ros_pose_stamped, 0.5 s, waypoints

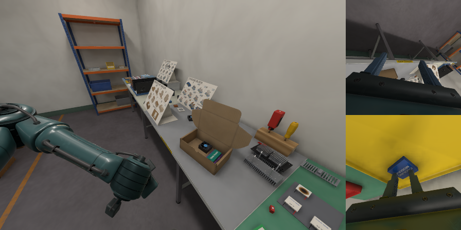R 221 -818 34, 6 -45 -89, 99 17 -2, 28. L 375 108 153, 58 11 -81, 57 66 50, 80. Base. Camera 120 1 545, 86 1 -50, 1 -100 0
right_pose: {position: {x: 0.2213, y: -0.8180, z: 0.0337}, orientation: {x: 0.625, y: 0.745, z: -0.155, w: 0.172}}
right_gripper: {position: 0.0278}
left_pose: {position: {x: 0.3752, y: 0.1076, z: 0.1529}, orientation: {x: 0.375, y: 0.874, z: 0.175, w: 0.255}}
left_gripper: {position: 0.0799}
base: {forward: 0.0000, left: 0.0000, turn_left: 0.000}

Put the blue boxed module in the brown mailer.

right_pose: {position: {x: 0.2213, y: -0.8180, z: 0.0537}, orientation: {x: 0.518, y: 0.838, z: -0.103, w: 0.141}}
right_gripper: {position: 0.0738}
left_pose: {position: {x: 0.3746, y: 0.1076, z: 0.1526}, orientation: {x: 0.375, y: 0.874, z: 0.175, w: 0.255}}
left_gripper: {position: 0.0789}
base: {forward: -0.0001, left: -0.0003, turn_left: 0.001}
